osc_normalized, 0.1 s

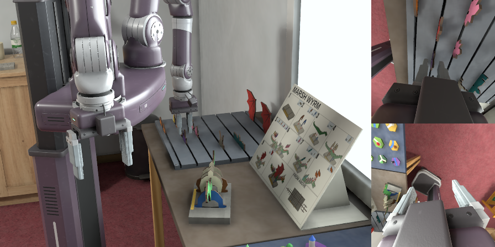R 165 -439 289, 0 0 -100, -71 -71 0, 94. L 129 381 44, 0 1 -100, 91 42 0, 26. Base. Camera 553 -1306 719, -23 91 -35, 97 23 -4

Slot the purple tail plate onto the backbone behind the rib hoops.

[0.000, 0.000, 0.000, 0.000, 0.000, 0.000, -1.00, 0.001, 0.001, -0.009, 0.000, 0.000, 0.000, 0.44, 0.000, 0.000, 0.000]
